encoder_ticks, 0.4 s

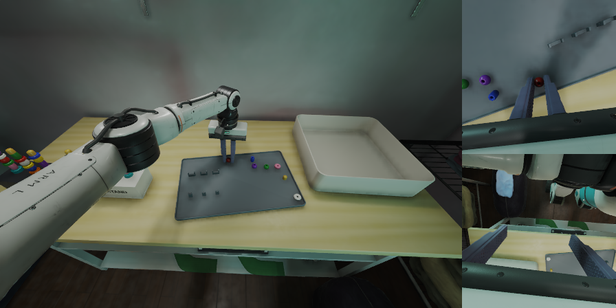R joints 157 70 -98 129 -34 115 -109, 201 -280 355, 0 0 -100, 0 100 0, 128. L joints 82 -2 -90 29 86 -83 31, 620 69 20, 0 0 -100, 2 100 0, 20. Torso joints 332. Base. Camera 152 9 504, 71 8 -70, 11 -99 0
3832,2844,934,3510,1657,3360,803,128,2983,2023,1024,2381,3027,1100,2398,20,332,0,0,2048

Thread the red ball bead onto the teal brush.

3832,2844,934,3511,1658,3360,804,128,2997,2038,1030,2411,3027,1084,2412,0,332,0,0,2048
